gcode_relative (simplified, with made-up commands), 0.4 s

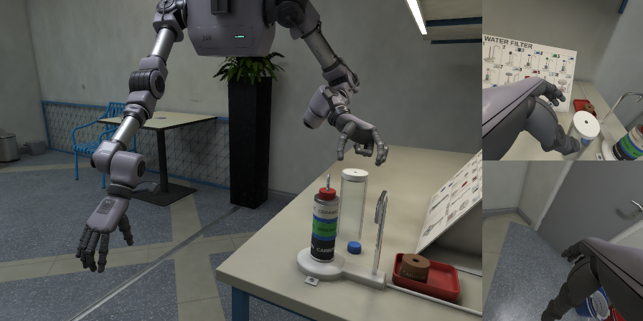R 618 -82 786, 0 0 -100, 100 0 0, 96, tips 15 -12 123, 26 105 124, 5 106 125, -16 106 122, -40 102 103. L 344 471 1014, 71 0 -70, 0 -100 -1, 74, tips 15 -2 124, 25 -91 126, 5 -91 125, -11 -40 66, -27 -38 59. Base. Camera 1162 443 1226, -91 -32 -28, -33 94 0

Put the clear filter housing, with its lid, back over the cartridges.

T2 G91 G1 X9.1 Y0.8 Z-17.4 A-0.5 B-0.1 C-3.5 S73.8
